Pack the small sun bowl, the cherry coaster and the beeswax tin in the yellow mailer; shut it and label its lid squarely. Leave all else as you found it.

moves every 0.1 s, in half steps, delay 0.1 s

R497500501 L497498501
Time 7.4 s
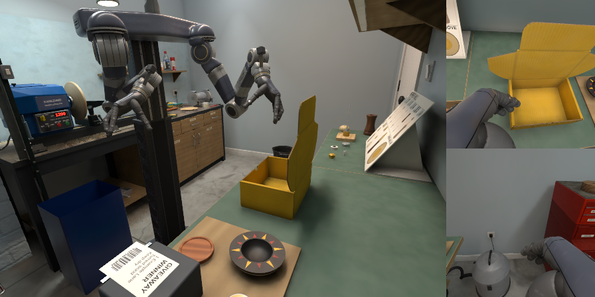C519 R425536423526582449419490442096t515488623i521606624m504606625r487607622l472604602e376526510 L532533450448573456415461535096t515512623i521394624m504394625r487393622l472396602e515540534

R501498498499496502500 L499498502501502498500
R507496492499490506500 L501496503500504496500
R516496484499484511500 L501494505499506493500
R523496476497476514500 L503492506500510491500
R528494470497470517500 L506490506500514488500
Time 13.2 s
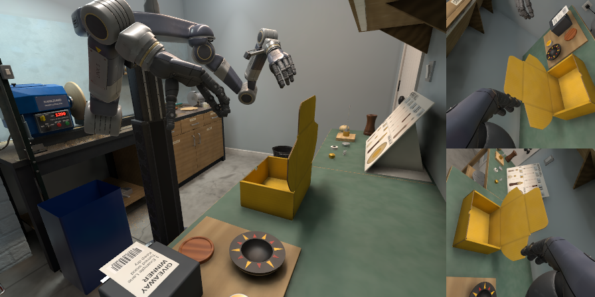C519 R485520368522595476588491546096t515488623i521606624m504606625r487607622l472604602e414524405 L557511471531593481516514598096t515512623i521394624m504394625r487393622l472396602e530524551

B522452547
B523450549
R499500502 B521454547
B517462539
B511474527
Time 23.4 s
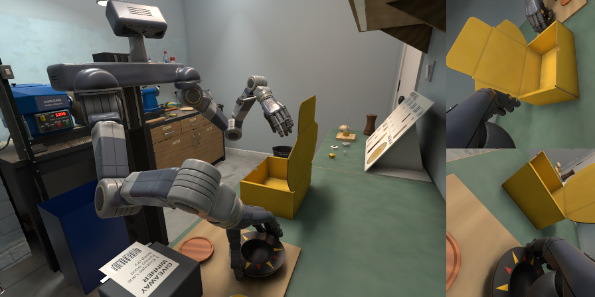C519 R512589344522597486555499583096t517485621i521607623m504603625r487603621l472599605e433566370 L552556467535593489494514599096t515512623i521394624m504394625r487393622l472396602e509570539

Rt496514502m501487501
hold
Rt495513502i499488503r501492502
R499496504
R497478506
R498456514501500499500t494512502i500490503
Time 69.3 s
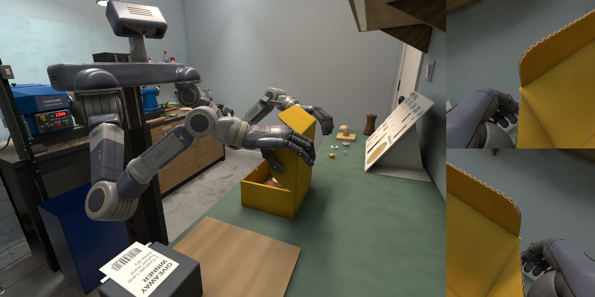C519 R539551374553584508583450477055t517512625i521581625m504581626r488583622l472584609e428568370 L574551430517584449442550564055t517488625i521418625m504418625r487418622l472415609e512574516

R507504518528478508500 L485504483495522528500
R509504517527476506500 L490504485494524527500
R510504515526474505500 L493504485492526526500t502499500
R509502514521470501500 L493502485492530520500
R506500514514468497500 L490502488492532512500
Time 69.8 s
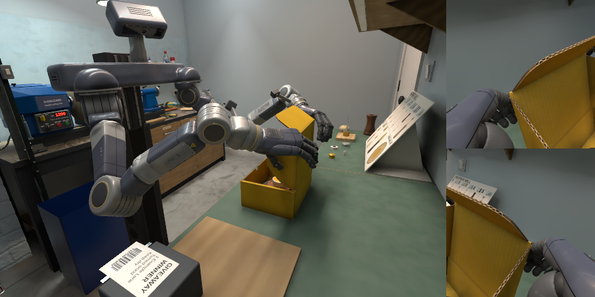C519 R542553380540582541592462486055t515511625i521581625m504581626r488583622l472584609e433564368 L569553425482582445446538575056t515489625i521418625m504418625r487418622l472415609e518568513

R503500514510466496500 L490502490492534506500
R503500514507464493500e528478499 L488500492492536503500
R500498514504464490500 L487500493492536500500
R498500514500468489500t502503500 L487500496490532496500t502498500
R489504514493480482500 L483504503487520485500
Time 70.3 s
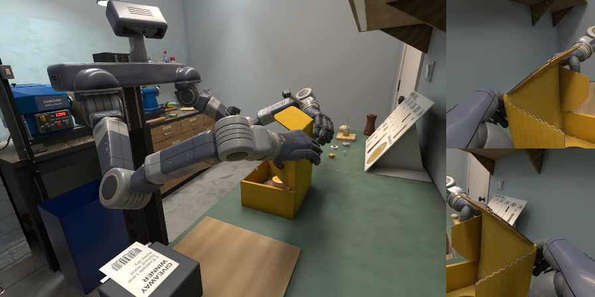C519 R543553384528577558591459511056t516511625i521581625m504581626r488583622l472584609e440559369 L566553422461577449469541586056t515489625i521418625m504418625r487418622l472415609e523561507

R481508515487494476500t501503499 L476508510485506475500t502497499
R475512515482500472500 L473512513482498472500
R474514516482502469500 L473514513481498471500t500497500e465546522
R475516515482502469500t499503500 L476514513482500469500
R478516515479500469500 L476516513482500469500t499497500
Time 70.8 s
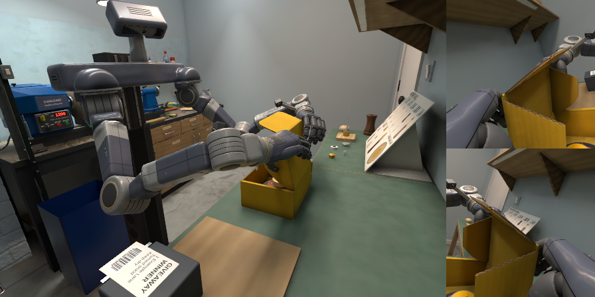C519 R538555388539576552576442528055t517512624i521582625m504581626r488583622l472584609e435567373 L561555424471576442490558581056t517488624i521417625m504418625r487418622l472415609e518568509

R479516513479502469500t498503501 L476518513481498468500
R479518513481502468500 L478520512481498468500i500502500
R479520513481500468500e467538532 L478520512482500469500t498498500
R482522510481500471500t498502500i499498500 L479522510481500471500
R485520510484500474500 L483522509482500472500i501503500
